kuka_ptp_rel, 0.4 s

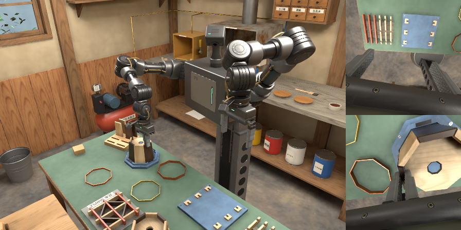R joints 104 10 -109 109 -65 8 -1, 459 -52 124, -1 8 -100, 16 -98 -8, 8. L joints -5 140 11 102 -78 49 115, 380 506 424, 0 0 -100, 0 -100 0, 110. Torso joints 735. Base. Camera 973 1084 920, -46 -77 -45, -85 53 -3

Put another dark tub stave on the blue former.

R: PTP_REL {A1 -0.11, A2 -0.04, A3 -0.11, A4 -0.30, A5 0.02, A6 0.03, A7 -0.28}
R: GRIP(23.7)
L: PTP_REL {A1 -0.06, A2 0.03, A3 0.02, A4 -0.04, A5 0.02, A6 0.02, A7 0.01}
